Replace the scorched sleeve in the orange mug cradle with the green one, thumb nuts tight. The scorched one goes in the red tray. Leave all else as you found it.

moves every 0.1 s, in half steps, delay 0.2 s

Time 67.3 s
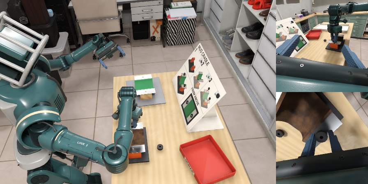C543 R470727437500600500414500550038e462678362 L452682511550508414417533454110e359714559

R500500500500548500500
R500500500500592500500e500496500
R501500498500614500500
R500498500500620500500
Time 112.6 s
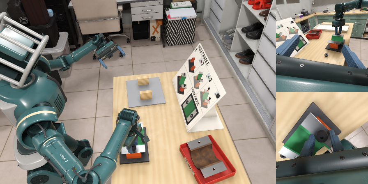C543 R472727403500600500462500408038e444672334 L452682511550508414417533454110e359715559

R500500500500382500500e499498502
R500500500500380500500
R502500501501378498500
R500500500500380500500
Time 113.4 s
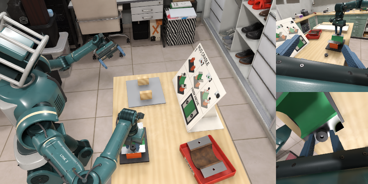C543 R472727403500600500598500479038e444672334 L452682511550508414417533455110e359714559

R500500500500380500500
R500500500500380500500
R500500500500380500500e500494500 Le502500501
R500500500500380500500
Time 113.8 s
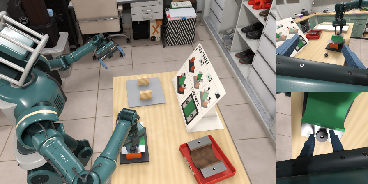C543 R473727403500600500579500561038e443672334 L452682511550508414417533454110e359714559

R500500500500380500500
R500500500500380500500
R500500500500380500500
R500500500500388500500
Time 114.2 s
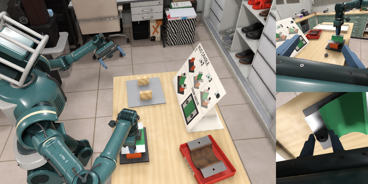C543 R472727403500600500503500600038e443672334 L452682511550508414417533454110e359714559

R500500500500428500500
R500500500500472500500
hold
hold
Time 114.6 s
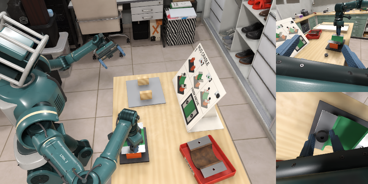C543 R472727403500600500436500577038e443672334 L452682511550508414417533455110e359714559

R500500500500502500462
hold
hold
hold
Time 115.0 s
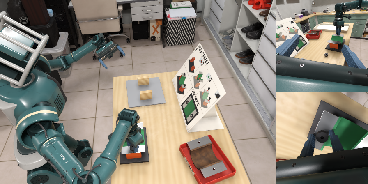C543 R472727403500600500434500575033e443672334 L452682511550508414417533454110e359714559

R500500500500508500500
R500500500500548500500e500492500 Le502500501
R500500500500592500500
R501500498500614500500
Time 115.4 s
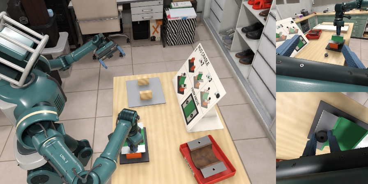C543 R472727403500600500436500577029e443672334 L452682511550508414417533454110e359714559

R501500498500620500500
R501500498499620502500
R501500498499620502500
R501500498500622500500
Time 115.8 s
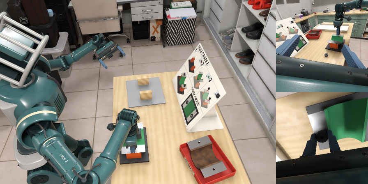C543 R472727403500600500505500600029e443672334 L452682511550508414417533454110e359714559

R501500498500620500500e500494500 Le500502500
R501500498499620502500
R501500498499622502500
R499500497499622502500
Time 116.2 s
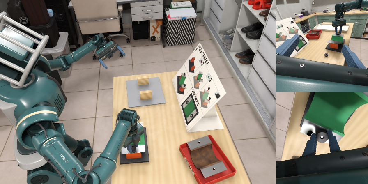C543 R472727404500600500580500561029e443672334 L452682511550508414417533454110e359714559

R499500497499620502500
R499500497499620502500
R499500497499620502500e497494501
R499500497501622503500
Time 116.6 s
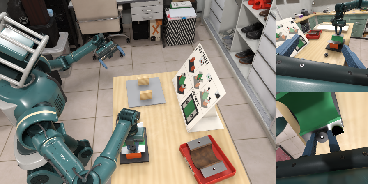C543 R473727404501600500597499478029e444672334 L452682511550508414417533454110e359715559

R499500497501620503500
R499500497501620503500
R499500497500620500500
R498500499500620500500
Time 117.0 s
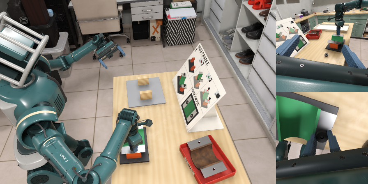C543 R473727403500600500545500411029e444672334 L452682511550508414417533454110e359714559

R498500499502620501500e498496499
R498500499502622501500
R498500499502620501500
R498500499500620500500
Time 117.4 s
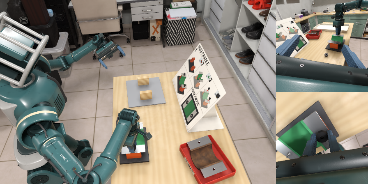C543 R473727403500600500461500408029e444672334 L452682511550508414417533455110e359714559

R498500499500612500500
R498500499500574500500
hold
hold
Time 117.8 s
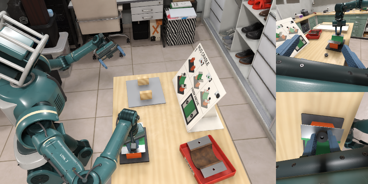C543 R473727403500600500405500469029e443672334 L452682511550508414417533454110e359714559

hold
R500500500500500500510
hold
hold
